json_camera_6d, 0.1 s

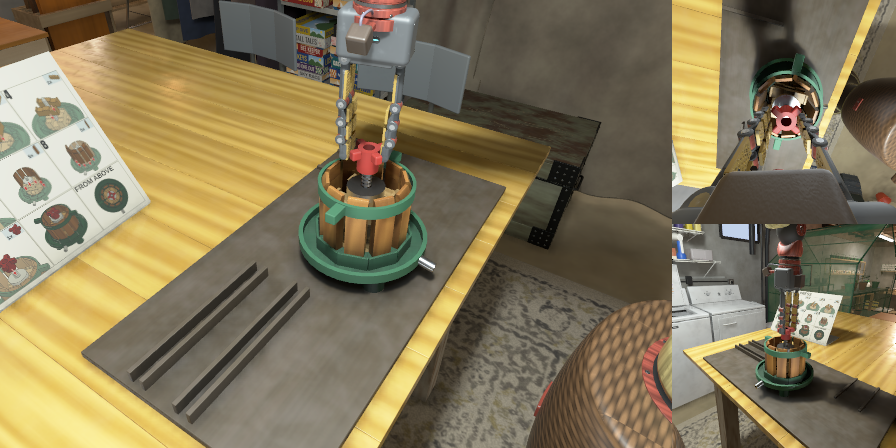R 44 -114 678, -4 79 61, 96 21 -20, 41. Camera 558, 2 -78 -63
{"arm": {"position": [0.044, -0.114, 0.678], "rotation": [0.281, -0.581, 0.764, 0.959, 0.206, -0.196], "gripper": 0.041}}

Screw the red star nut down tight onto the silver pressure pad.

{"arm": {"position": [0.044, -0.116, 0.679], "rotation": [0.680, -0.428, 0.596, 0.732, 0.447, -0.514], "gripper": 0.031}}
